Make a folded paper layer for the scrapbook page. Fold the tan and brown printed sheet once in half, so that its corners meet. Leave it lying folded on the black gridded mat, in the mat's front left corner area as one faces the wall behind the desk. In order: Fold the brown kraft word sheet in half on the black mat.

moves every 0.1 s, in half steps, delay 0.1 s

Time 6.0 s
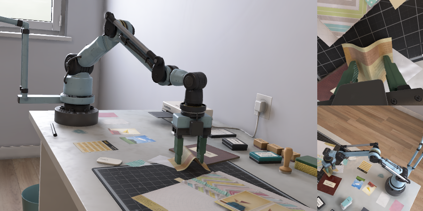C510 R528582498503600501403503475053

R493496498498500504500
R492494496498500504493
R487492497
R482488497500500503494
R476482494
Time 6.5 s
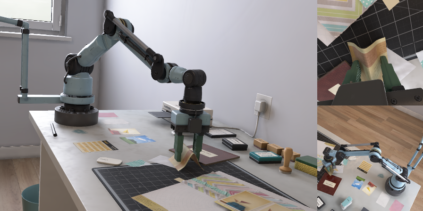C510 R526580498501600500403501475036

R472474492500500503497
R470466492
R471464493
R482476494
R493492498
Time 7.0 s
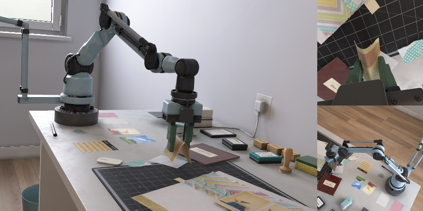C510 R519573496500600500403500475033

hold
R500500500500500500503
hold
hold
hold
R500500500500500500497
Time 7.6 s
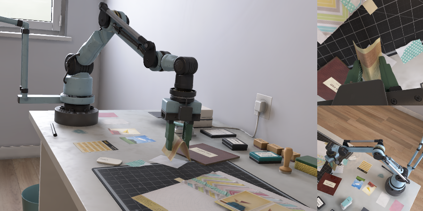C510 R519573496500600500403500475036

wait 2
R494498492502498493500
R489494483504496486500
R480490473508494478503
R476486465510492471500
R469486460511492467500
